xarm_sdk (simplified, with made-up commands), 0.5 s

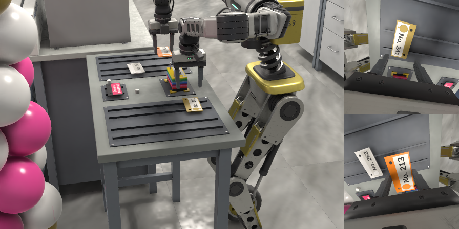R 351 -166 94, 0 0 -100, -100 1 0, 55. L 320 153 73, 0 0 -100, 100 -5 0, 67. Base. Camera 677 1692 765, -17 -87 -46, -98 20 -1
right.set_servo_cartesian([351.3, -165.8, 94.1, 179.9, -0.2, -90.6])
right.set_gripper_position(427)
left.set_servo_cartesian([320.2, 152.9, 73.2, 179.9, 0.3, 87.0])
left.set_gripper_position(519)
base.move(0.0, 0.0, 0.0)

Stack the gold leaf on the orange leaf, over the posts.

right.set_servo_cartesian([335.3, -53.8, 111.0, 179.8, 0.0, -90.6])
right.set_gripper_position(380)
left.set_servo_cartesian([316.2, 204.2, 52.7, 179.9, 0.2, 86.5])
